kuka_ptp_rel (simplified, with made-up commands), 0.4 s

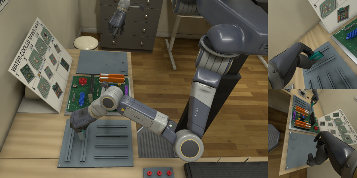R joints 90 90 -101 106 118 -55 -57, 384 -305 162, 0 0 -100, 50 87 0, 32, tips 15 15 109, 16 80 109, 6 44 74, -10 40 66, -21 39 60. L joints 64 45 -81 97 30 -68 27, 531 256 77, 1 0 -100, -100 0 -1, 1, tips 15 -39 123, 24 -55 125, 6 -55 125, -10 -42 56, -22 -42 51. Torso joints 609. Base. Camera 424 746 825, -12 -69 -72, -99 6 10

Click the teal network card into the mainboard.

R: PTP_REL {A1 0.11, A2 0.16, A3 0.16, A4 0.18, A5 0.10, A6 -0.07, A7 0.10}
R: GRIP(32.0)
L: PTP_REL {A1 -16.85, A2 0.82, A3 2.48, A4 -3.80, A5 -7.90, A6 -2.35, A7 12.75}
L: GRIP(0.0)
L: SET_ring({ring_x 0.4, ring_y -1.9, ring_z -0.7})
SET_torso({t1 -1.1})
